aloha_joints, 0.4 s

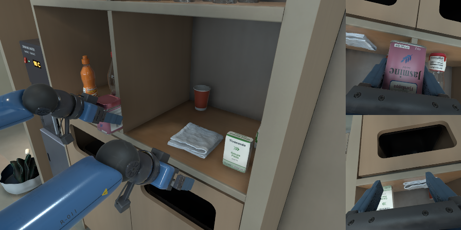R joints 1 -30 124 1 -46 -1, 414 -221 36, 74 -1 -67, 1 100 0, 94. L joints -37 -17 122 -34 -57 40, 466 54 101, 84 -5 -54, 6 100 0, 67. Torso joints 769. Camera 28 -485 445, 74 50 -45, 57 -82 1
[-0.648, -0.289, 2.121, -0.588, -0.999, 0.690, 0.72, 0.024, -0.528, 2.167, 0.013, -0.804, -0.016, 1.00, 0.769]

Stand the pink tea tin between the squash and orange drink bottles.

[-0.252, -0.380, 2.155, -0.228, -0.783, 0.265, 0.61, 0.025, -0.528, 2.167, 0.014, -0.804, -0.017, 1.00, 0.769]
